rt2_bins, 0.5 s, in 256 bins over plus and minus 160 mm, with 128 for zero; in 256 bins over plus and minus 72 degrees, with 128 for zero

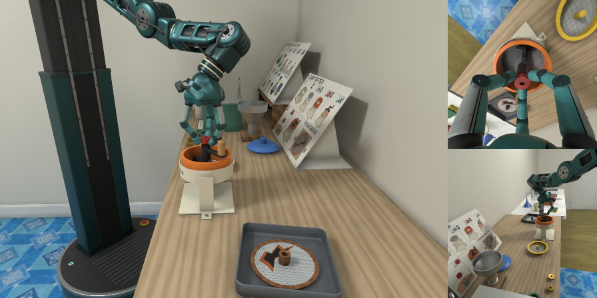R 596 -31 173, -1 0 -100, 52 85 -1, 25, tips 0 -21 152, 17 10 152, -18 10 152. Base. Camera 1068 -533 412, -59 72 -36, 77 63 0

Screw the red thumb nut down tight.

0 128 128 128 128 128 207 189 128 122 128 133 131 128 123 131 129 128 128 128
